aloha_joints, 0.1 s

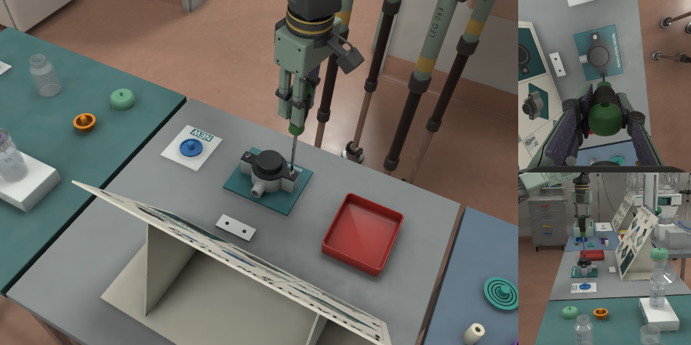R joints 28 115 -77 96 -63 101 -23, 655 201 223, -2 -2 -100, -99 -11 2, 31. Torso joints 617. Camera 1087 562 734, -44 -46 -77, -74 68 2
[0.494, 2.006, -1.337, 1.681, -1.096, 1.756, -0.403, 0.26, 0.617]

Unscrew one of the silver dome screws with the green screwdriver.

[0.498, 2.010, -1.345, 1.676, -1.084, 1.744, 0.102, 0.18, 0.618]
